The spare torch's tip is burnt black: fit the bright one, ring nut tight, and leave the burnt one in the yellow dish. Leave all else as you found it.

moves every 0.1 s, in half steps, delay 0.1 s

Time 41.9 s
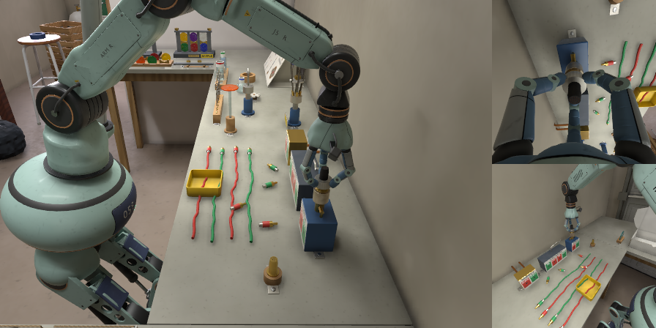C531 R542608415500600500412500548030t500478644i520511645m480512645e464515434

Rt500519491i473487484m528484482
Rt500514494i479491489m523487487
Rt500510496i484493493m517490492
R500500500500504500500t500504499i494497498m506496498
R500498500500510500500t500499500i501500500m499500500
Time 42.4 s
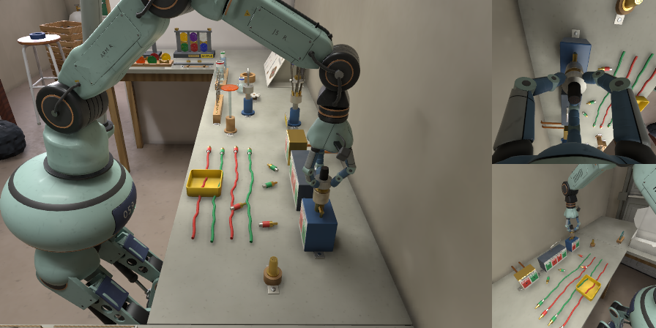C531 R542608415500600500411500545031t500477645i521511645m479512646e464514434

R500500500500520500500t500497500i502502500m498501500
R500500500500534500500t500496500i503503500m497502500
R500500500500562500500t500493500i505504500m494503500
R500500500500586500500t500494501i505504501
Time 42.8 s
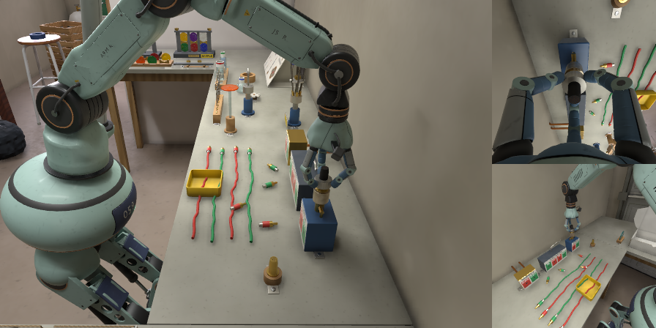C531 R542608415500600500422500563038t500473645i524513646m476514646e464514434

R500500500500594500500i504502501
R500500500500596500500t500498501
R500500500500598500500
R502500500500596500500
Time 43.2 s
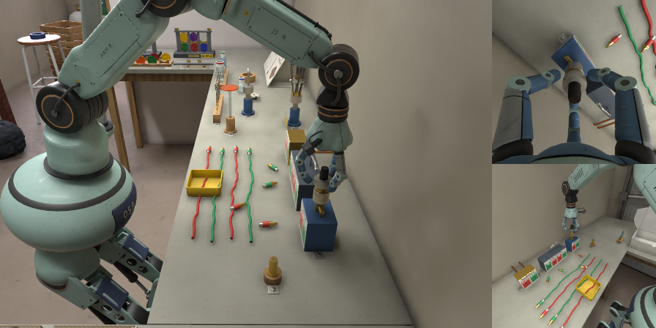C531 R542608415500600500483500599049t500468646i528516647m472516646e464514434

R502500500500596502500
R500500500500596502500
R500500500500596500500
R498500500500596500500
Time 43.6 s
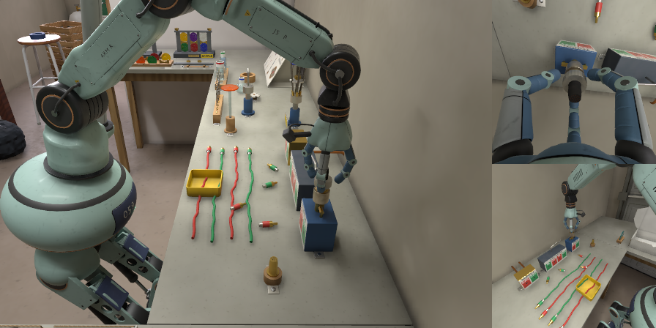C531 R542608415500600500554500584049t500468646i528516647m472516646e464514434

R500500500500596500500
R500500500500590500500
R500500500500556500500
R500500500500520500500
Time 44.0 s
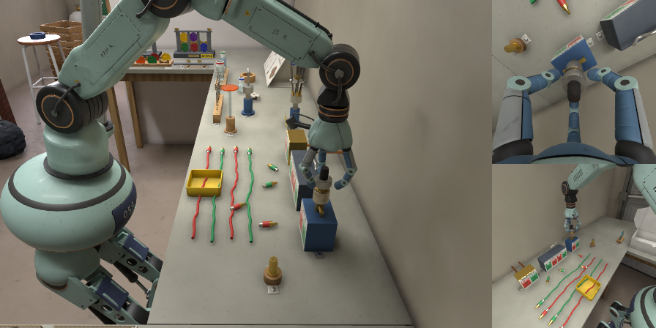C531 R542608415500600500595500532049t500468646i528516647m472516646e464514434

hold
hold
Rt500505500i495498500m504498500
hold
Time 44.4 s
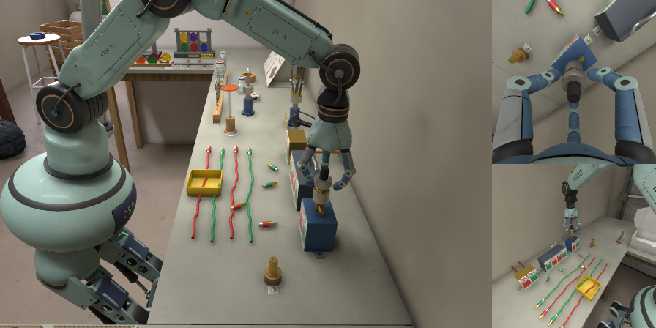C531 R542608415500600500596500529047t500469646i528516647m472516646e464514434

Rt500505500i495498500
Rt500505500i496497500m504498500
Ri497498500m503498500
Rt500499500i500499500m503498500
